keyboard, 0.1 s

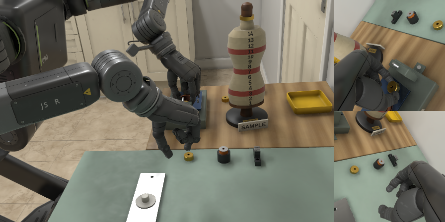R -20 415 599, 0 100 1, 88 0 47, 15, tips 15 26 124, 15 68 126, 7 43 74, -10 40 66, -21 39 60. L 3 459 880, -1 100 1, -83 -1 55, 8, tips 15 -31 124, 16 -63 125, 6 -44 71, -10 -40 63, -21 -39 57. Base. Camera 518, -5 48 88, 99 10 0

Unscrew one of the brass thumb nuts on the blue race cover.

L> q12 x8 middle 0 0 -1 little 0 0 -1
